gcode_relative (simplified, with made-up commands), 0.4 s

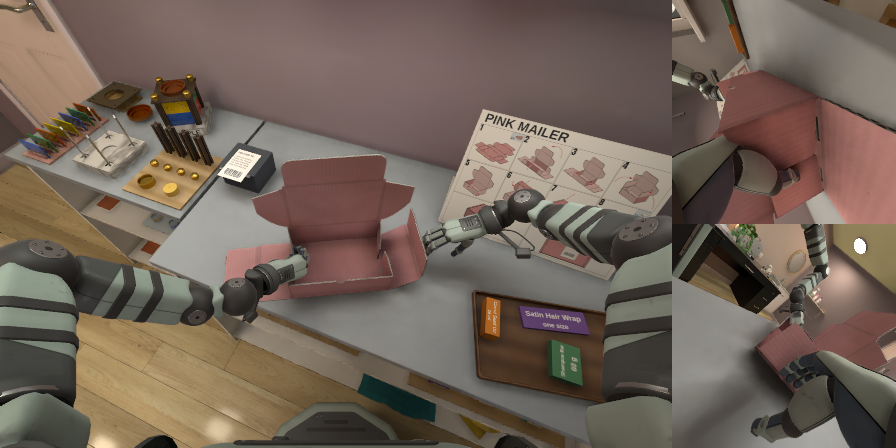R 505 -252 63, -3 28 -96, -7 96 28, 60, tips 13 3 105, 17 76 106, 3 76 105, -10 77 102. L 502 100 41, 82 8 -57, -10 100 -1, 0, tips 12 -33 104, 18 -44 106, 4 -44 105, -10 -44 102. Base. Head 0 54. Camera 124 -2 709, 58 0 -81, 0 -100 0

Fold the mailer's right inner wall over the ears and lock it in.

T1 G91 G1 X2.6 Y0.2 Z-0.6 A0.0 B0.0 C0.0 S60.4
T1 M100 (thumb) 0.1 -1.5 -0.2
T1 M100 (index) -0.1 1.1 0.1
T1 M100 (middle) 0.1 -0.9 0.1
T1 M100 (ring) 0.0 -0.9 0.0
